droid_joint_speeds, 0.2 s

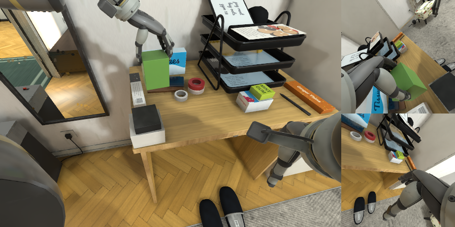R joints 124 33 -76 140 -124 109 -84, 577 -44 896, 0 0 -100, 100 0 0, 81, tips 13 -10 103, 18 89 104, 3 90 105, -11 90 102, -24 88 86. L joints 11 107 39 112 112 -56 -10, 664 300 965, -1 2 -100, -76 65 2, 65, tips 13 -1 105, 18 -78 105, 3 -79 105, -11 -79 102, -23 -76 91. Torso joints 77. Camera 353 44 1155, 59 38 -71, 55 -84 0

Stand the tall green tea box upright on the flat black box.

[0.00, 0.00, 0.00, 0.00, 0.00, 0.00, 0.00, 0.00, 0.000, 0.000, 0.000, 0.000, 0.000, 0.000, 0.000, 0.000, 0.000, 0.000, 0.000, 0.000, 0.000, 0.000, 0.000, 0.48, -0.30, 0.02, 0.42, -0.11, -0.42, 0.36, 0.37, 0.000, 0.000, 0.000, 0.000, 0.000, 0.000, 0.000, 0.000, 0.000, 0.000, 0.000, 0.000, 0.000, 0.000, 0.000, 0.000]
